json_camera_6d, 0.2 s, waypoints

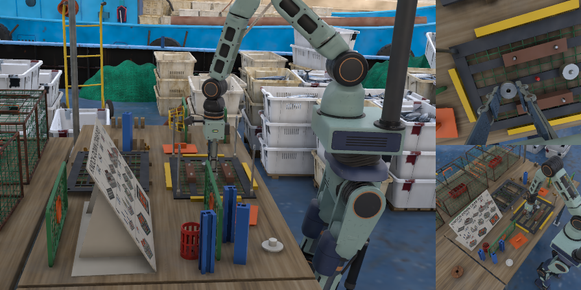R -20 87 1795, -4 95 30, -12 -31 94, 37. Base. Camera 681, 4 -95 -31
{"arm": {"position": [-0.020, 0.087, 1.795], "rotation": [-0.992, 0.002, -0.129, -0.124, -0.305, 0.944], "gripper": 0.037}, "base": [0.000, 0.000, 0.000]}

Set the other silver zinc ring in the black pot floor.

{"arm": {"position": [-0.020, 0.097, 1.798], "rotation": [-0.992, 0.001, -0.130, -0.124, -0.305, 0.944], "gripper": 0.028}, "base": [0.000, 0.000, 0.000]}
